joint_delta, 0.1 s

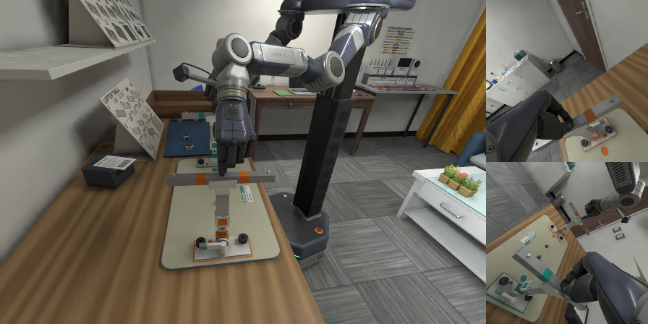R joints -3 45 -37 77 33 -71 -36, 563 73 1047, 32 -6 -94, 31 95 4, 0, tips 12 42 124, 17 50 125, 6 44 68, -10 40 60, -21 40 54. L joints 23 70 -32 29 -3 -77 69, 683 464 1047, 6 -2 -100, -27 -96 0, 0, tips 12 -43 124, 17 -50 125, 7 -44 65, -10 -41 58, -21 -41 53. Torso joints 709. Base. Camera 827 832 1298, -40 -77 -51, -90 43 5

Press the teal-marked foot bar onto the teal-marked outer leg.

R498503500494501494501500t503504499i500498499r500501499l500501499 L499502501496501496497500t506473487i505526486m500499498r500499499l500499499 T499 B500500500
